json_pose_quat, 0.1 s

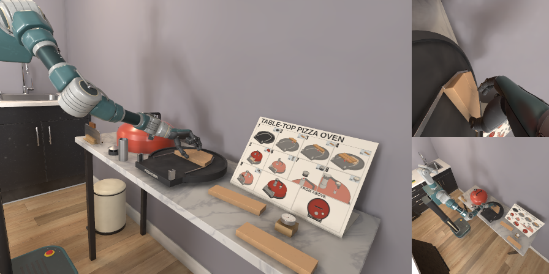R 586 -480 930, 24 -66 -72, 95 0 31, 61, tips 15 9 124, 24 86 125, 6 86 125, -10 40 66, -22 39 59. Base. Camera -137 -1206 1284, 72 65 -26, 69 -72 9
{"arm": {"position": [0.586, -0.480, 0.930], "rotation": [0.351, 0.692, 0.616, -0.139], "gripper": 0.061, "thumb": [0.015, 0.009, 0.124], "index": [0.024, 0.086, 0.125], "middle": [0.006, 0.086, 0.125], "ring": [-0.010, 0.040, 0.066], "little": [-0.022, 0.039, 0.059]}, "base": [0.000, 0.000, 0.000]}

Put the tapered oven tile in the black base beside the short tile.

{"arm": {"position": [0.575, -0.480, 0.960], "gripper": 0.059, "thumb": [0.015, 0.011, 0.124], "middle": [0.006, 0.085, 0.125], "little": [-0.021, 0.039, 0.059]}}
